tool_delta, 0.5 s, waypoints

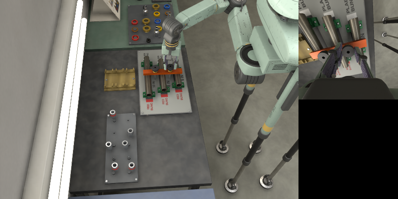R 101 1066 1013, 2 100 1, 98 -2 -21, 34. Base. Camera 1165, -1 80 60, 100 1 0

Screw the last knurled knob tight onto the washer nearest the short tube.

R497498500499498629467 B500500500
